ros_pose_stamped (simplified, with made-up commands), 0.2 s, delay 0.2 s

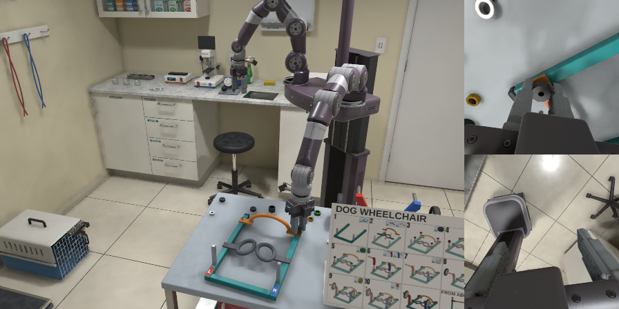R 279 -386 335, 0 0 -100, 0 -100 0, 94. L 499 436 48, 0 -1 -100, 100 -2 0, 26. Base. Camera 1218 1303 898, -42 -79 -44, -88 47 -2
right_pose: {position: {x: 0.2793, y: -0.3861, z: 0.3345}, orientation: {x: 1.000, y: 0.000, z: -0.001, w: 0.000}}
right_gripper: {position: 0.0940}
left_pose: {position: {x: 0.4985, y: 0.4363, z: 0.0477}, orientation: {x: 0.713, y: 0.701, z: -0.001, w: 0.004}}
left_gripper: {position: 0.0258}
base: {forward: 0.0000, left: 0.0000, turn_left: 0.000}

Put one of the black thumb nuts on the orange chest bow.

right_pose: {position: {x: 0.2792, y: -0.3862, z: 0.3345}, orientation: {x: 1.000, y: 0.000, z: -0.001, w: 0.000}}
left_pose: {position: {x: 0.4987, y: 0.4360, z: 0.0475}, orientation: {x: 0.949, y: 0.316, z: 0.006, w: 0.002}}
left_gripper: {position: 0.0003}
base: {forward: 0.0001, left: 0.0000, turn_left: 0.000}
